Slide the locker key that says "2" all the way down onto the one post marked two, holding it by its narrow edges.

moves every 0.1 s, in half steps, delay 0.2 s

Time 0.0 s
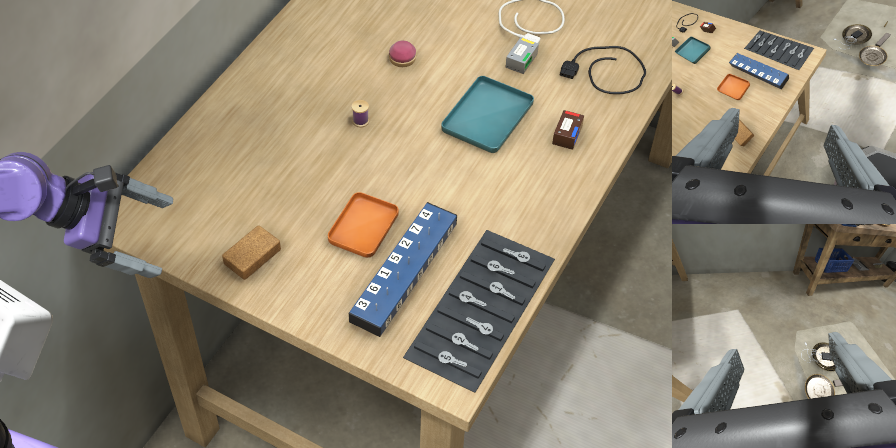C551 R570826367574552544565465432094e488868361 L425804487573568512489529405094e313746443

hold
B503500496
B509500484
B519499467
R504502501 L505502504 B528499450
B536498438
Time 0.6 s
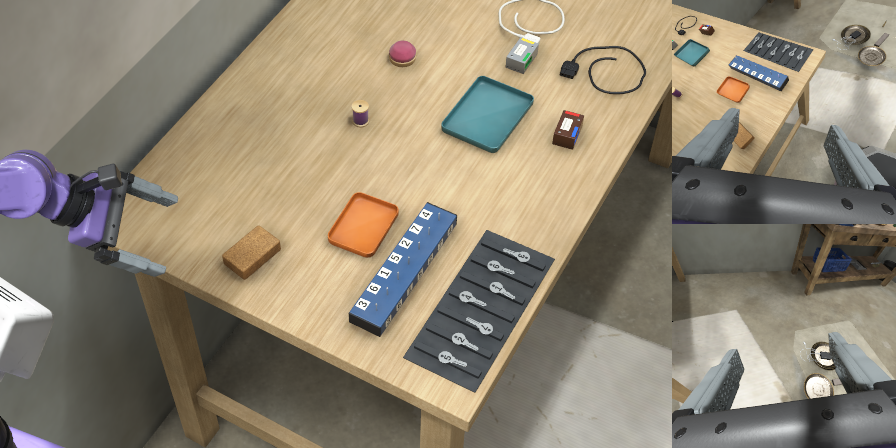C551 R570826366574552543564465431094e488868361 L427804487573568511487529405094e314746446

R504504499 B540497430
L504500499 B543497424
B544497426
B543497430
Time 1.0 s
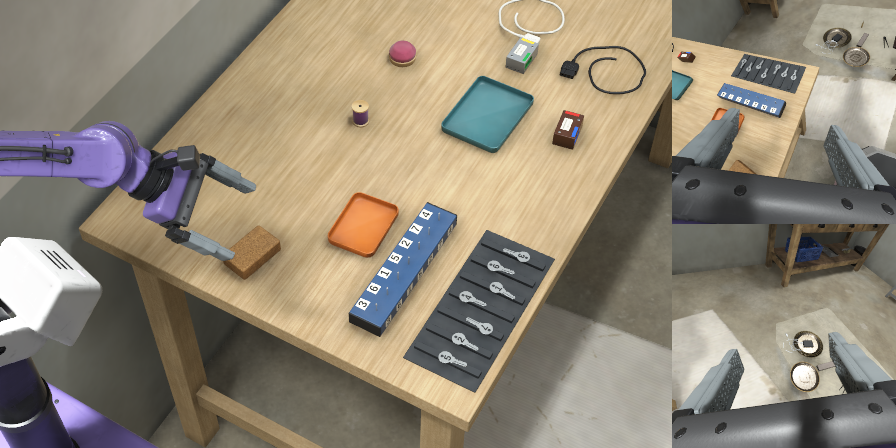C551 R574826346581552528549465420094e492868358 L456804493574568497470528409094e334746469

B538497436
B531498448
B522499464
R496498499 L493496496 B513499481
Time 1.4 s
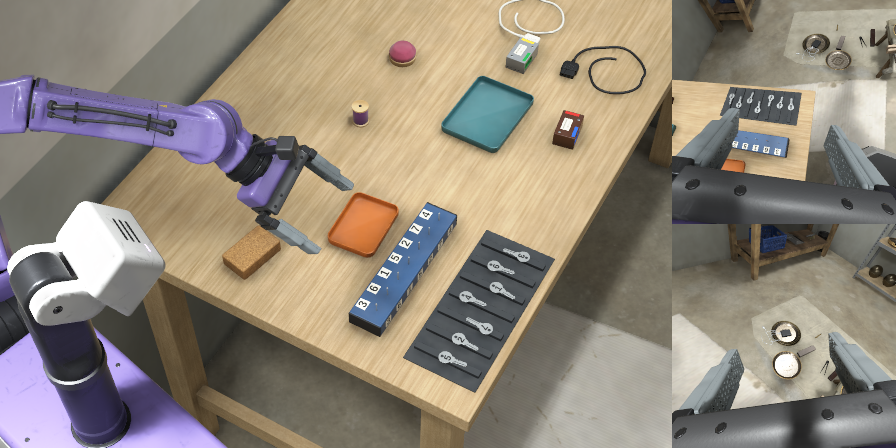C551 R574826326585552511533465412094e496868353 L488804493571568482452528417094e363746494

R496496501 L492498500
R497496503
hold
hold
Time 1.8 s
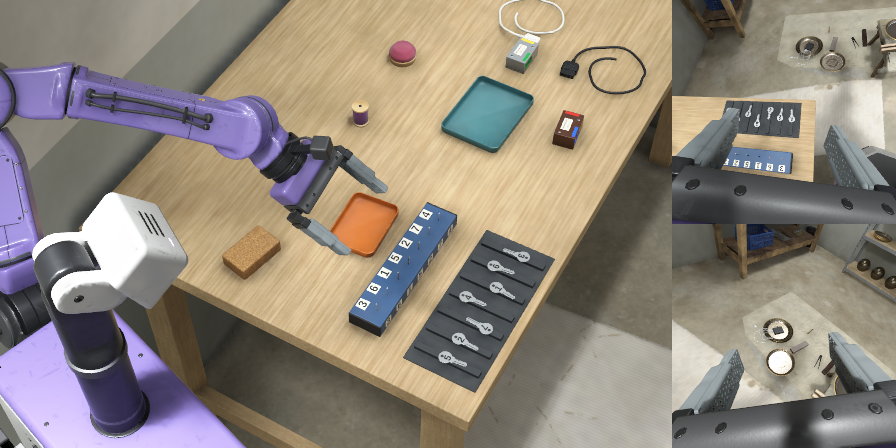C551 R574826321585552507529466411094e497868351 L496804491570568479448528419094e375746501

L502500501
hold
hold
hold
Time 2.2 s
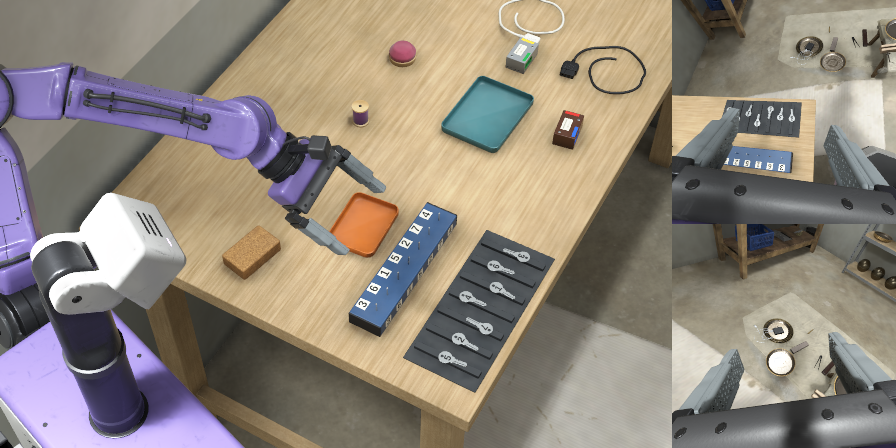C551 R574826321585552507529465411094e497868351 L495804492571568479449529419094e375746501

L517522499498500501460 B500500500
L538546499495502503460
L561578499492502506460
L579598501489504507475
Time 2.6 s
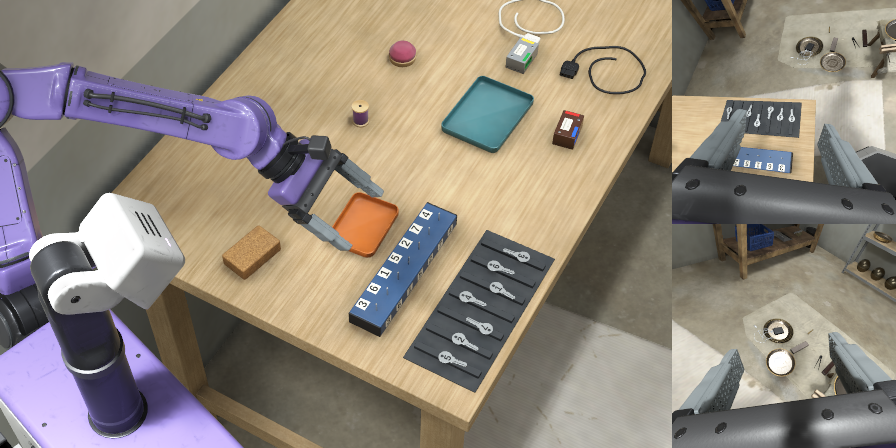C551 R574826321585552507529465411094e497868351 L496805492570568479449528419064e375746501

L590612500489504509500
L594620499489504509500
L595624497487502509500
L593628497487502509500e623588535
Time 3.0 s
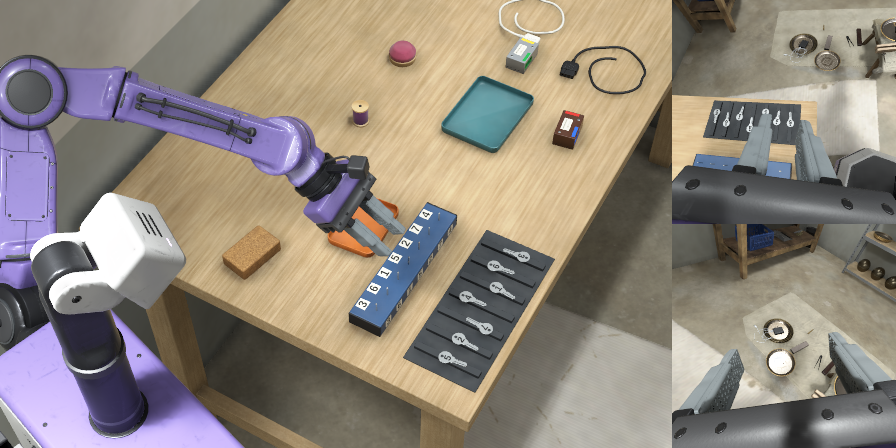C551 R574826321585552507529465411094e497868351 L507819492567570474446522419028e390750506

L589632497487502509500
L580636497487504509500
L571640498487504509500
L561642497487502509500
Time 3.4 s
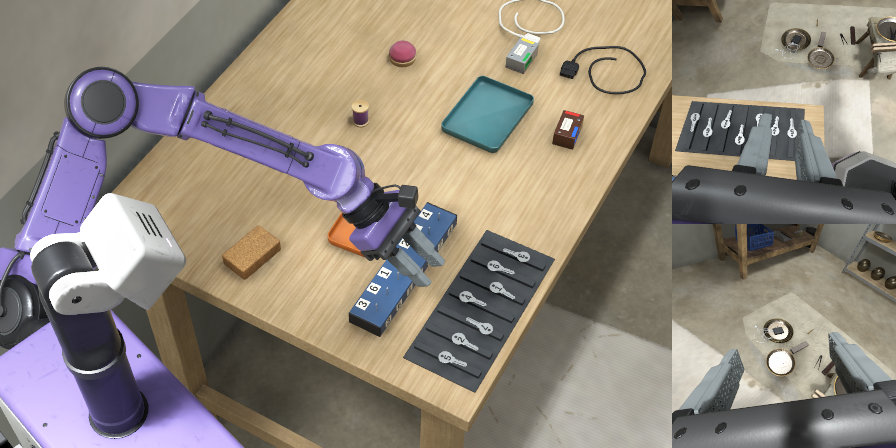C551 R574826321585552507529465411094e497868351 L522839491562571468443513419028e409762511

L547636497489502507500
L536626498489502507500
L524606497492502506500
L517582499
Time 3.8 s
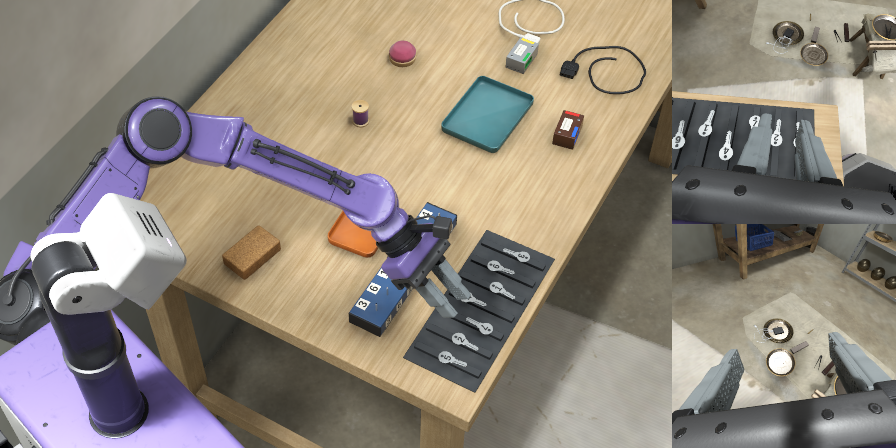C551 R574826321585552507529465411094e497868351 L531860491558572462441505419028e424779513

L511554499495500503500e515552500
hold
hold
hold
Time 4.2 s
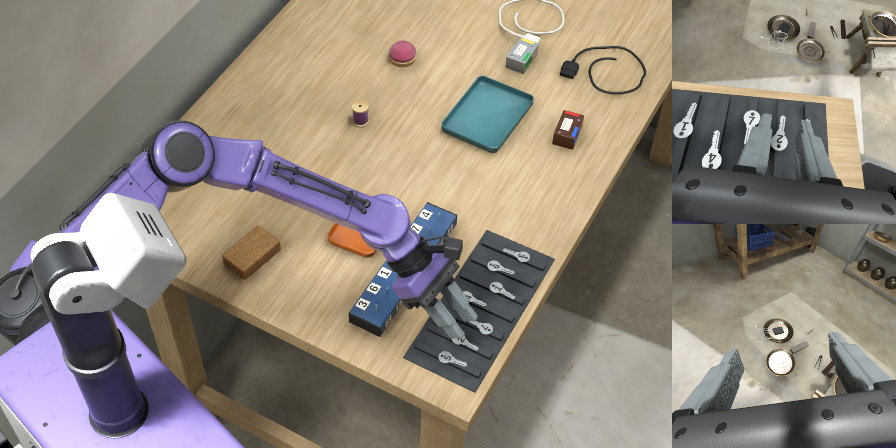C551 R574826321585552507529465411094e497868351 L534873490556572459440500420028e430791513

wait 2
L500512500
L500524500
L500532500502502501500
L500534500
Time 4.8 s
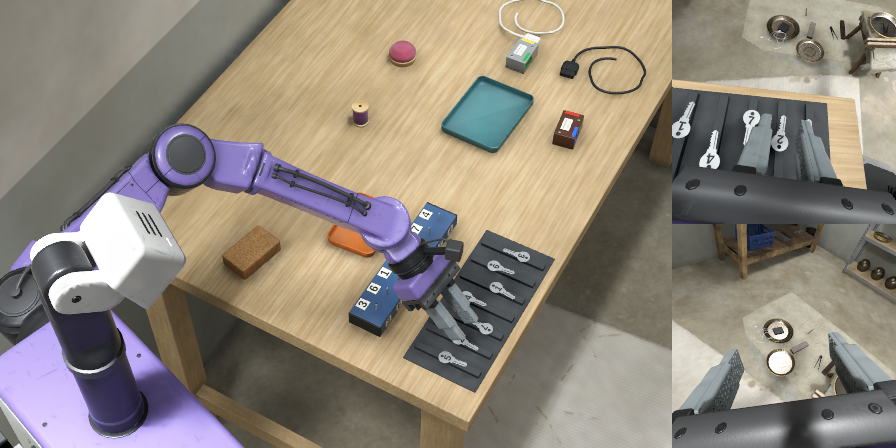C551 R574826321585552507529465411094e497868351 L534874491556572458441500420028e430793513

L499528502
L499524502
L500516500501500498500
L500508500
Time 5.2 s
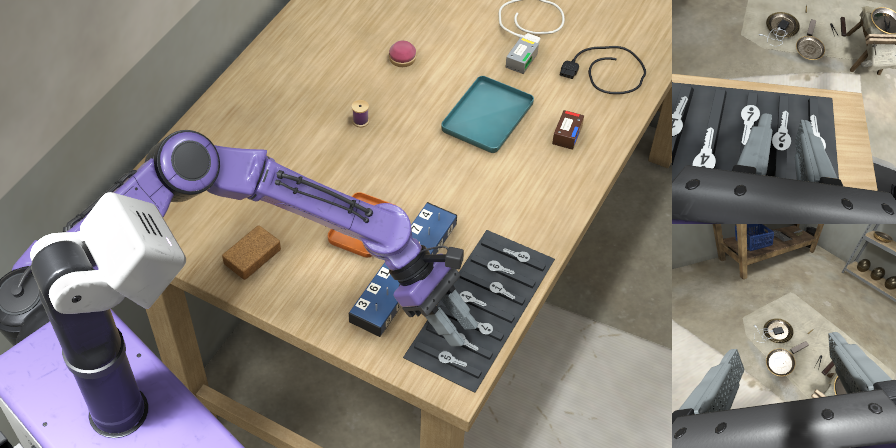C551 R574826321585552507529465411094e497868351 L534878491555572458440500420028e431796513

hold
hold
hold
L500500500500500500497
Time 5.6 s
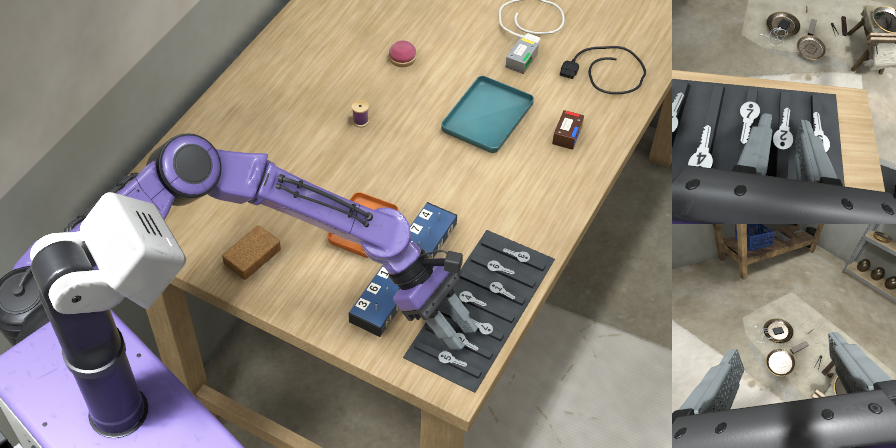C551 R574826321585552507529465411094e497868351 L534880491556572459440501420028e431798513

hold
L500500500500500500497
hold
L500500500500500500497
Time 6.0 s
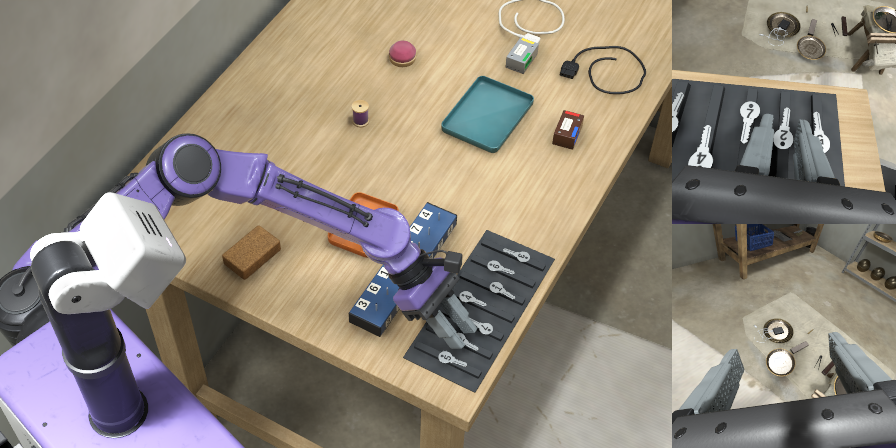C551 R574826321585552507529465411094e497868351 L534880491556572459440501420025e431798513

hold
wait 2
L499490502500498500500
L498474506500496500500
L496452520500492500500
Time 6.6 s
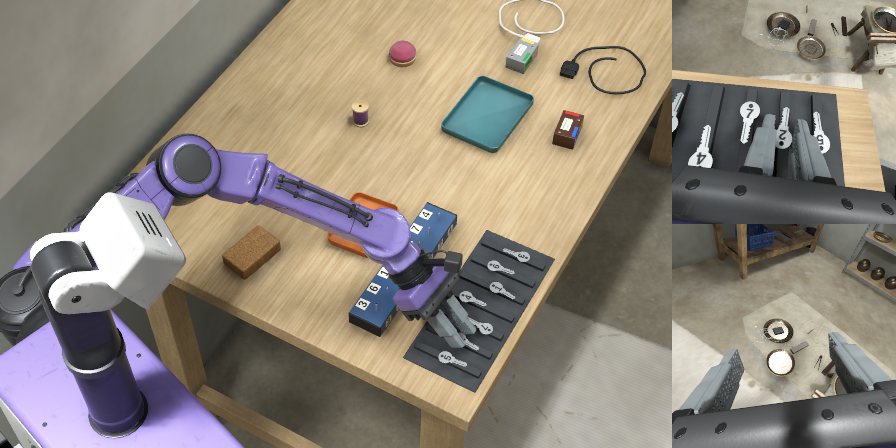C551 R574826321585552507529465411094e497868351 L534881491556572459440501420021e431798513

L490432539500490500500
L484430568500486500500
L477444598499484502500
L472466623499482502500
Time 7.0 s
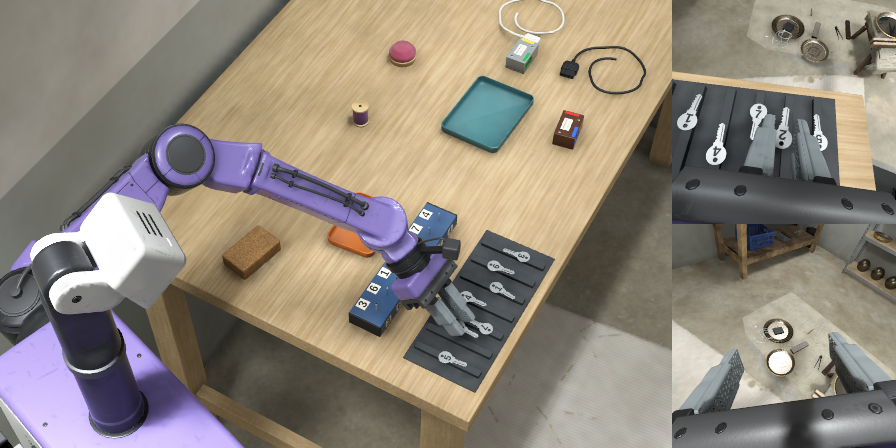C551 R574826321585552507529465411094e497868351 L533874494558572461443501418021e429793514

L469486637499480502500e456508529
L468496634500480500500
L471502625500482500500
L474502607500486500500
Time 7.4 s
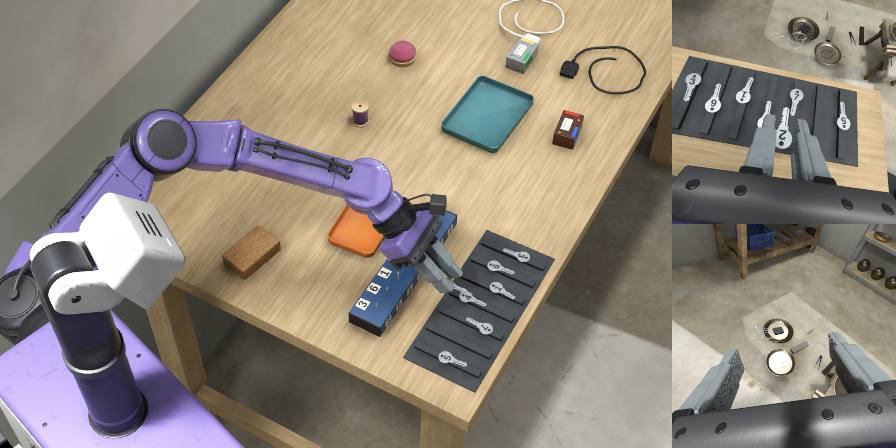C551 R574826321585552507529465411094e497868351 L529868512561572467451500413021e423789517

L480502588500488500500
L486502561
L491502537500494500500
hold
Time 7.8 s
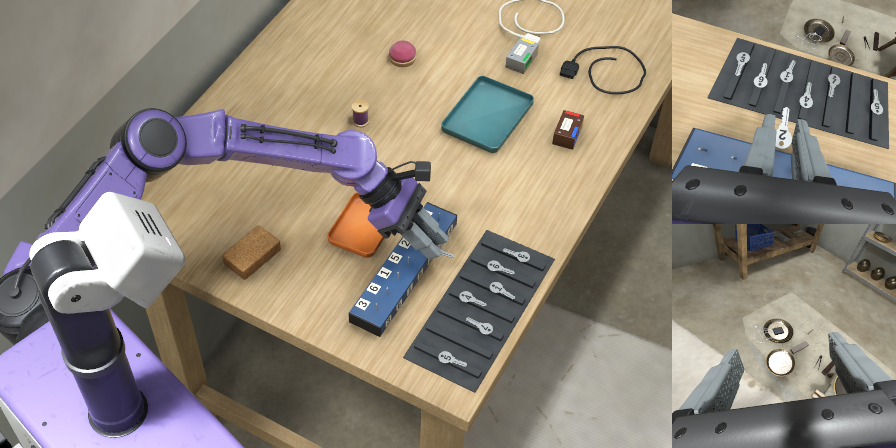C551 R574826321585552507529465411094e497868351 L526868527563572471458500409021e419793520

hold
hold
hold
L491500502
L484502506
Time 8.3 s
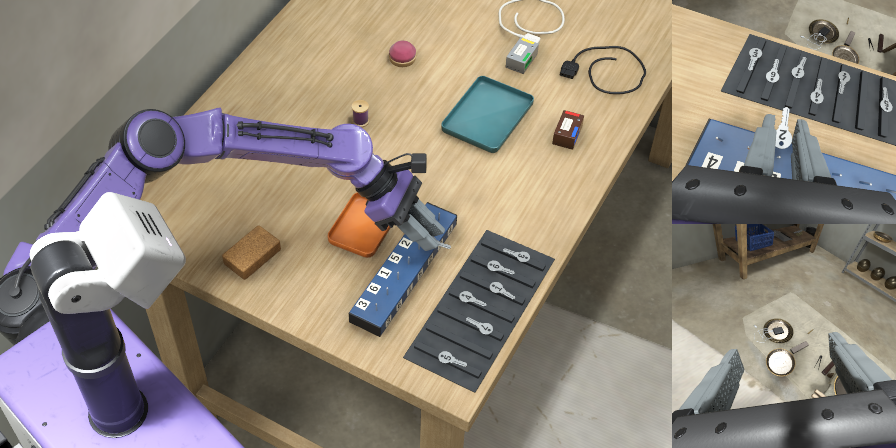C551 R574826321585552507529465411094e497868351 L525868532564572472460500408021e418794521

L479506506
L481510507
hold
hold
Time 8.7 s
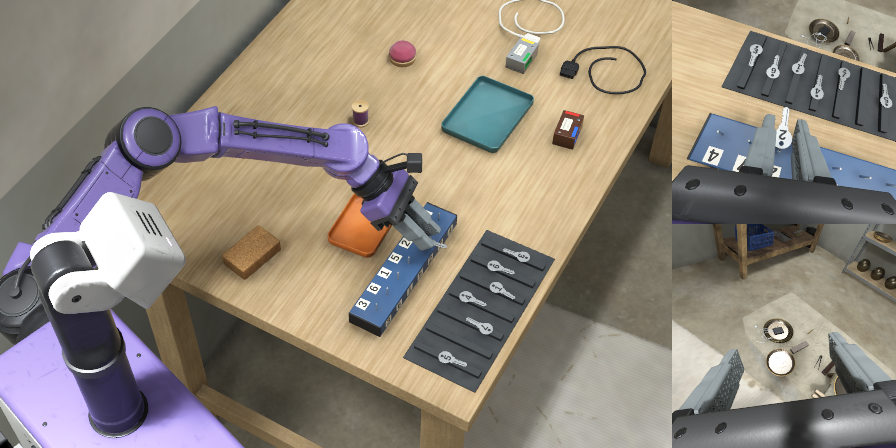C551 R574826321585552507529465411094e497868351 L523869532564572472460500408021e417793521

hold
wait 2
L500504500
L499508502
L500512500
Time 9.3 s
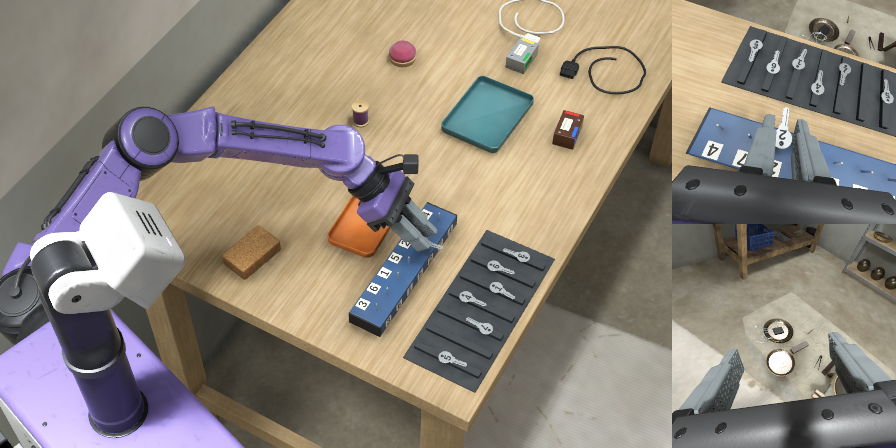C551 R574826321585552507529465411094e497868351 L522870533564572472460500408021e416793522

L500514500
L500514500
L500514500
L500514500
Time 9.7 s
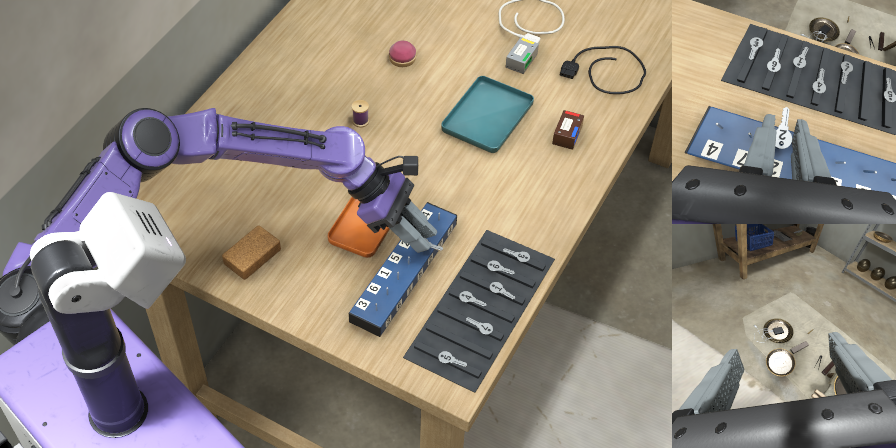C551 R574826321585552507529465411094e497868351 L522871533564572472460500408021e416794522

L500514500
L500514500
L500512500
hold
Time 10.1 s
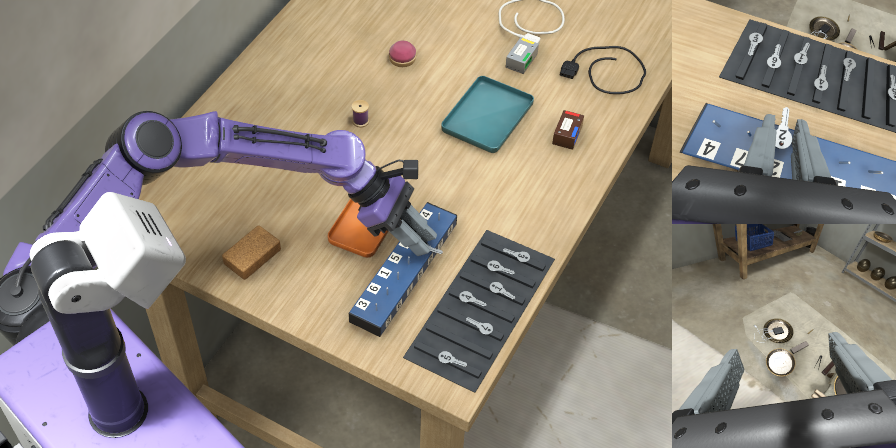C551 R574826321585552507529465411094e497868351 L522873533564572472460500408021e416796522

hold
L500502500
hold
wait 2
L500502500500500500508
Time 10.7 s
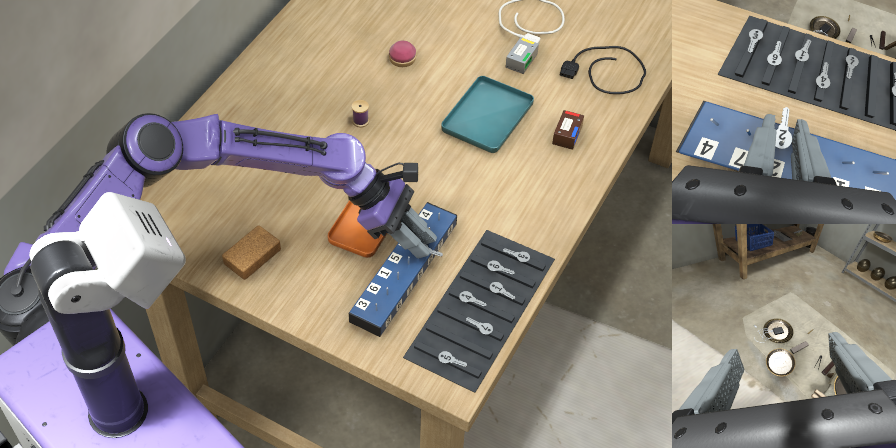C551 R574826321585552507529465411094e497868351 L522875533564572472460500408021e417797522

hold
L501498498
L500486500
L498466499
L488438507
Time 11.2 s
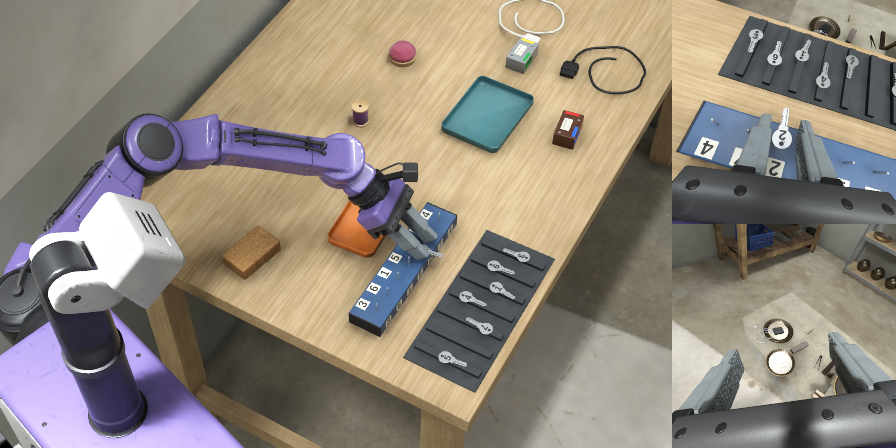C551 R574826321585552507529465411094e497868351 L522875533564572472460500408029e417797522

L471418512
L445410523e435440514
L426410532e418446517
L419424534
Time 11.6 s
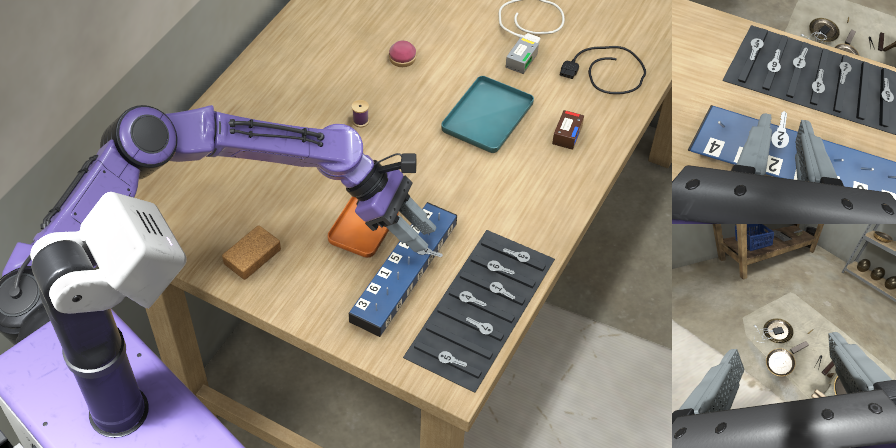C551 R574826321585552507529465411094e497868351 L520868533564572473460500408029e414792522

L426436532
L448460520
L472478510
hold
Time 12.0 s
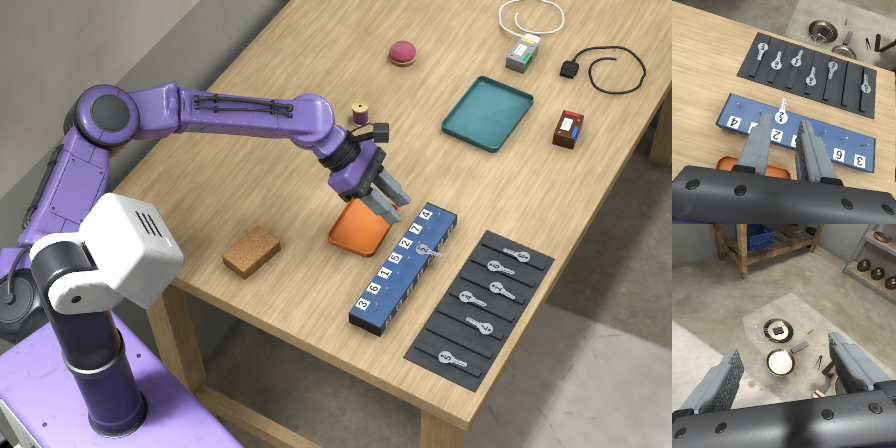C551 R574826321585552507529465411094e497868351 L509855538564572473461500408029e402784525

hold
hold
hold
hold
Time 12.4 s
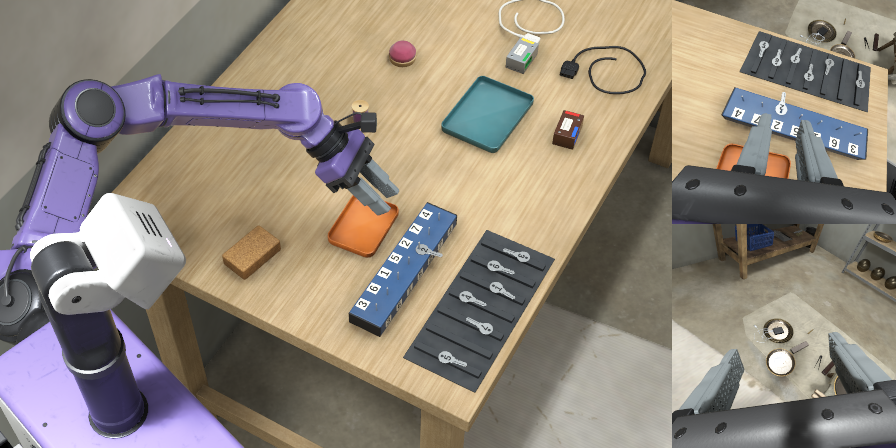C551 R574826321585552507529465411094e497868351 L506853540564572472460500408029e398782525

hold
hold
hold
hold
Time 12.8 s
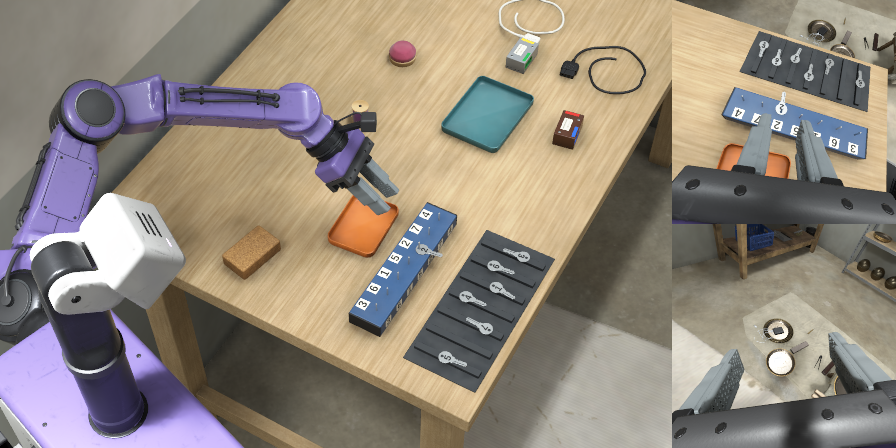C551 R574826321585552507529465411094e497868351 L506853540564572472460500408029e398782525

hold
hold
hold
